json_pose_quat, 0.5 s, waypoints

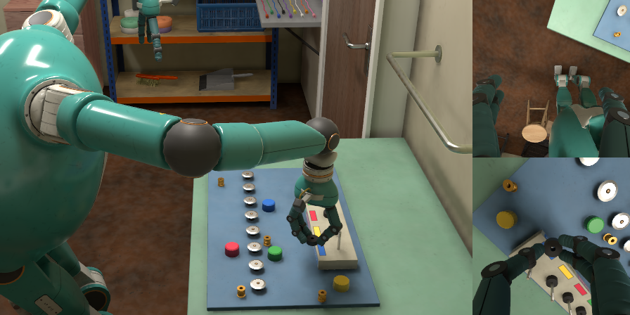R 505 -423 87, 0 0 -100, -64 77 0, 17, tips 0 -17 144, 12 17 146, -12 17 146. L 323 207 313, 0 0 -100, 0 -100 0, 126, tips 0 75 145, 12 -74 147, -12 -74 147. Base. Camera -6 -1393 880, 29 82 -49, 94 -33 0
{"right": {"position": [0.505, -0.423, 0.087], "rotation": [0.000, -0.338, 0.941, -0.001], "gripper": 0.017, "thumb": [0.000, -0.017, 0.144], "index": [0.012, 0.017, 0.146], "middle": [-0.012, 0.017, 0.146]}, "left": {"position": [0.323, 0.207, 0.313], "rotation": [0.000, -1.000, 0.000, 0.000], "gripper": 0.126, "thumb": [0.000, 0.075, 0.145], "index": [0.012, -0.074, 0.147], "middle": [-0.012, -0.074, 0.147]}, "base": [0.000, 0.000, 0.000]}

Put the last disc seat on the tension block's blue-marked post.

{"right": {"position": [0.546, -0.423, 0.109], "rotation": [-0.001, -0.058, 0.998, -0.004], "gripper": 0.003, "thumb": [0.000, -0.012, 0.142], "index": [0.012, 0.012, 0.144], "middle": [-0.012, 0.013, 0.144]}}
